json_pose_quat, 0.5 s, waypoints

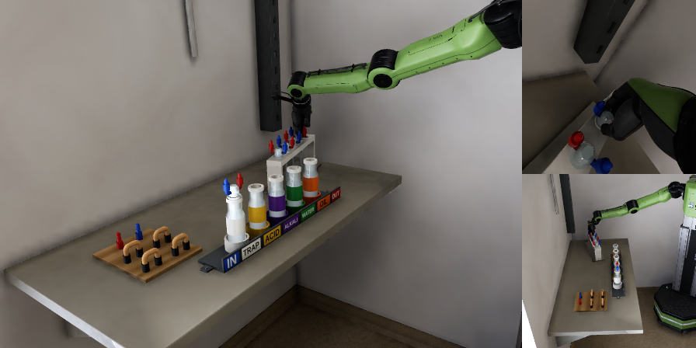R 368 -759 921, 0 0 -100, -48 -88 0, 17, tips 14 32 123, 23 66 125, 6 63 124, -10 40 60. Base. Camera 977 732 1344, -28 -90 -33, -95 31 -4
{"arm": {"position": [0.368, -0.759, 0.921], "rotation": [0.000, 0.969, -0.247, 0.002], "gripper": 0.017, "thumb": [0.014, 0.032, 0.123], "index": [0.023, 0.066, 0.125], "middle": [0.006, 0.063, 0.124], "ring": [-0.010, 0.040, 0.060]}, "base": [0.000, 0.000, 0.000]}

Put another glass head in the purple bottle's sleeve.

{"arm": {"position": [0.368, -0.760, 0.946], "rotation": [0.000, 0.963, -0.270, 0.002], "gripper": 0.002, "thumb": [0.017, 0.046, 0.119], "index": [0.022, 0.056, 0.122], "middle": [0.006, 0.056, 0.122], "ring": [-0.010, 0.042, 0.056]}}
